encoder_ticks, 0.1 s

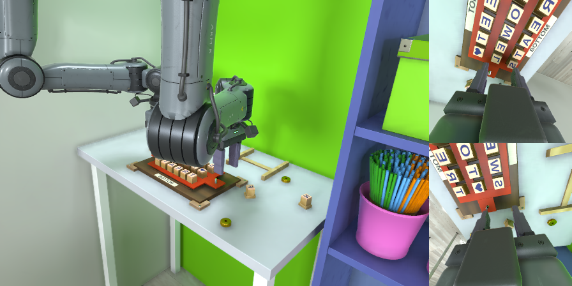R joints -11 3 -19 103 -28 -91 -40, 324 -106 70, 0 0 -100, 100 -6 0, 52. L joints -15 5 -17 106 -46 -90 -17, 286 110 70, 0 0 -100, -99 -16 0, 52. Torso joints 621. Base. Camera -340 -587 495, 72 57 -40, 63 -77 4
1920,2087,1834,3215,1731,1016,1596,52,1877,2100,1858,3254,1519,1020,1857,52,621,0,0,2048

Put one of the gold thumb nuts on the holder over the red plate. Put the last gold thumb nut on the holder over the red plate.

1992,2061,1857,3142,1728,1011,1573,44,1886,2136,1726,3258,1641,1023,2049,44,621,0,0,2048
